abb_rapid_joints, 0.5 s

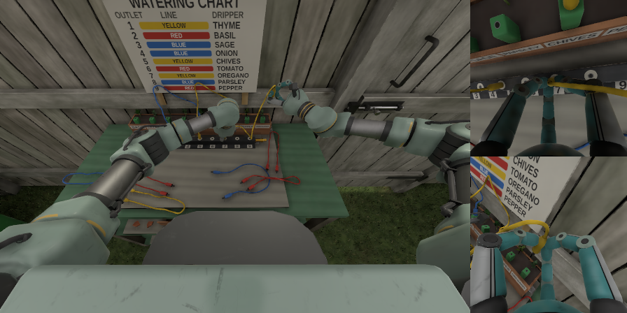R joints 83 50 -103 101 -34 -30 -134, 684 -160 293, 85 52 -3, 52 -85 -1, 7, tips 0 -25 131, 5 -1 132, -5 -1 131. L joints 67 9 -76 70 72 -104 -159, 651 59 73, 41 15 -90, 34 -94 0, 4, tips 0 19 144, 5 -3 148, -4 -3 147. Torso joints 424. Base. Head 0 53. Camera 99 -1 631, 60 0 -80, 0 -100 0
T_ROB_R: MoveAbsJ [82.7,49.6,-102.9,100.9,-34.3,-30.4,-134.4], vmax, fine, tool0;
T_ROB_R: g_MoveTo 7.3;
T_ROB_R: Set_thumb [0.0,-24.8,130.6];
T_ROB_R: Set_index [4.9,-0.9,131.5];
T_ROB_R: Set_middle [-5.1,-0.7,131.3];
T_ROB_L: MoveAbsJ [67.2,9.2,-75.9,70.2,72.3,-103.6,-159.2], vmax, fine, tool0;
T_ROB_L: g_MoveTo 3.8;
T_ROB_L: Set_thumb [0.0,18.6,144.2];
T_ROB_L: Set_index [5.4,-3.3,147.7];
T_ROB_L: Set_middle [-4.0,-2.6,146.9];
Set_torso [423.8];
Set_base [0.0,0.0,0.0];
Set_head [-0.1,52.8];

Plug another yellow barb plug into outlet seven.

T_ROB_R: MoveAbsJ [82.4,49.2,-102.6,99.9,-34.8,-29.7,-134.0], vmax, fine, tool0;
T_ROB_R: g_MoveTo 18.0;
T_ROB_R: Set_thumb [0.0,-14.3,124.6];
T_ROB_R: Set_index [-16.1,-9.9,110.6];
T_ROB_R: Set_middle [15.9,-9.7,110.4];
T_ROB_L: MoveAbsJ [65.8,8.4,-76.5,67.5,69.9,-100.1,-161.2], vmax, fine, tool0;
T_ROB_L: g_MoveTo 49.2;
T_ROB_L: Set_thumb [0.0,-12.2,124.4];
T_ROB_L: Set_index [-37.0,21.5,97.9];
T_ROB_L: Set_middle [37.3,21.3,98.4];
Set_base [0.0,-0.2,0.0];
Set_head [0.0,52.7];
